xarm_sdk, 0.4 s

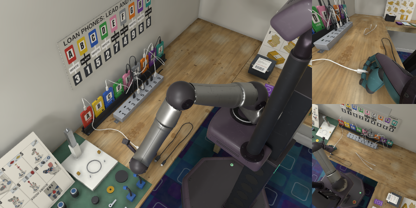R 362 352 2, 52 -1 -85, -1 -100 1, 0, tips 18 35 106, 20 54 108, 6 45 63, -10 42 56, -22 42 51. Base. Camera -175 811 1168, 45 -47 -76, -72 -69 0
arm.set_servo_cartesian([361.8, 352.4, 2.2, 179.6, -31.6, -0.4])
arm.set_gripper_position(0)
arm.move_thumb(17.6, 35.5, 106.0)
arm.move_index(20.0, 53.8, 108.4)
arm.move_middle(6.4, 44.7, 62.9)
arm.move_ring(-10.3, 42.3, 55.9)
arm.move_little(-21.8, 41.6, 50.6)
base.move(0.0, 0.0, 0.0)

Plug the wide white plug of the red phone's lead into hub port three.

arm.set_servo_cartesian([362.5, 351.6, -0.7, 179.7, -31.6, -0.4])
arm.set_gripper_position(4)
arm.move_thumb(19.6, 43.5, 102.0)
arm.move_index(20.1, 45.8, 102.4)
arm.move_middle(6.4, 44.8, 62.8)
arm.move_ring(-10.5, 42.6, 55.8)
arm.move_little(-21.3, 41.6, 50.4)
